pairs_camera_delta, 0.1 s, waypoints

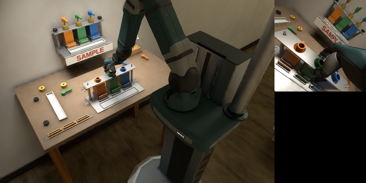R -153 -97 1218, -4 74 67, -62 -54 57, 46, tips 15 16 124, 21 77 125, 4 77 125. Base. Camera 1720, 2 -74 -67

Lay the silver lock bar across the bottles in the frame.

position x=+0 y=+1 z=+1 rotation rx=+0.0 ry=+0.1 rz=+0.1 grip=+11 thumb thumb_x=+0 thumb_y=-8 thumb_z=+0 index index_x=+0 index_y=+8 index_z=+0 middle middle_x=+0 middle_y=+8 middle_z=+0 | base forward=+1 left=+0 turn_left=+0.0
